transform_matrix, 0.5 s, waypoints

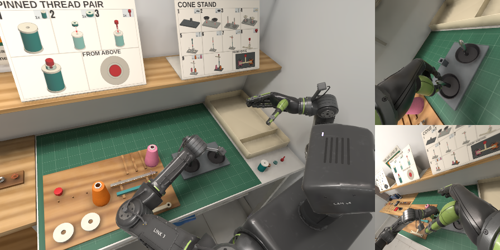R 357 -202 1183, 16 90 -42, 99 -17 0, 96, tips 15 -12 123, 21 106 124, 4 106 125, -13 107 122, -28 104 102. L 465 -36 893, 2 1 -100, -77 64 -1, 0, tips 10 -36 124, 22 -56 126, 7 -45 69, -10 -42 62, -22 -41 56. Base. Camera 43 415 1681, 53 -48 -70, -56 -81 14
right matrix: 0.069 0.985 0.156 0.357 0.412 -0.171 0.895 -0.202 0.909 0.002 -0.418 1.183; gripper: 0.096; thumb: 0.015 -0.012 0.123; index: 0.021 0.106 0.124; middle: 0.004 0.106 0.125; ring: -0.013 0.107 0.122; little: -0.028 0.104 0.102
left matrix: -0.637 -0.770 0.017 0.465 -0.770 0.638 0.010 -0.036 -0.018 -0.007 -1.000 0.893; gripper: 0.000; thumb: 0.010 -0.036 0.124; index: 0.022 -0.056 0.126; middle: 0.007 -0.045 0.069; ring: -0.010 -0.042 0.062; little: -0.022 -0.041 0.056
base: 0.000 0.000 0.000

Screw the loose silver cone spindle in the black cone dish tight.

right matrix: 0.069 0.985 0.156 0.357 0.413 -0.171 0.895 -0.202 0.908 0.003 -0.419 1.183
left matrix: -0.638 -0.770 0.016 0.465 -0.770 0.638 0.010 -0.036 -0.018 -0.006 -1.000 0.892; thumb: 0.003 -0.036 0.123; index: 0.028 -0.057 0.126; little: -0.021 -0.041 0.056
